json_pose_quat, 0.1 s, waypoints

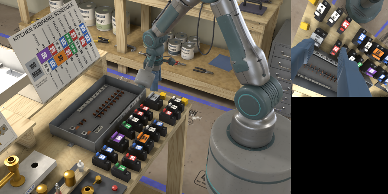R 488 -103 1043, 0 0 -100, -29 96 0, 57. Base. Camera -151 1102 2065, 39 -68 -62, -87 -49 0
{"arm": {"position": [0.488, -0.103, 1.043], "rotation": [0.001, 0.145, -0.989, -0.001], "gripper": 0.057}, "base": [0.000, 0.000, 0.000]}

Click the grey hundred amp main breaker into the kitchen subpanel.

{"arm": {"position": [0.492, -0.118, 1.042], "rotation": [0.001, 0.262, -0.965, -0.001]}, "base": [0.000, 0.001, 0.001]}
